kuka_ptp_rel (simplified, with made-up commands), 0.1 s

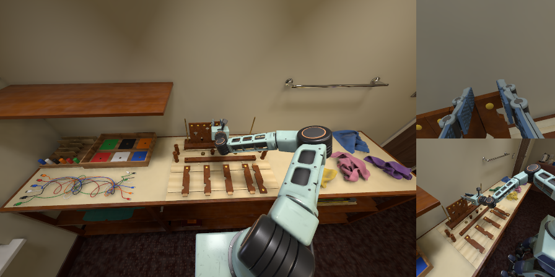R joints 46 83 63 115 -3 -65 115, 720 40 251, 97 0 -23, 0 -100 0, 40. Torso joints 455. Base. Camera 1 131 814, 71 -3 -70, -4 -100 0

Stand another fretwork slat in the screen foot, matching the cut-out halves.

PTP_REL {A1 -0.02, A2 0.01, A3 -0.01, A4 -0.05, A5 0.02, A6 0.04, A7 0.01}
GRIP(50.2)
